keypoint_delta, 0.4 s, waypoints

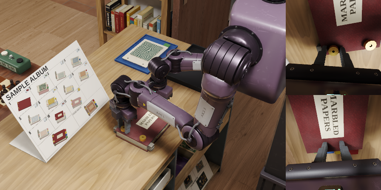R 57 1154 1256, 0 100 0, -83 0 56, 30. L -78 1148 1136, -1 100 0, 66 0 -75, 33. Base. Camera 1204, 0 65 76, 100 0 0

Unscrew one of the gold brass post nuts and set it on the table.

R500503500498499503505500497 L499500500458501488546501513 B500501500
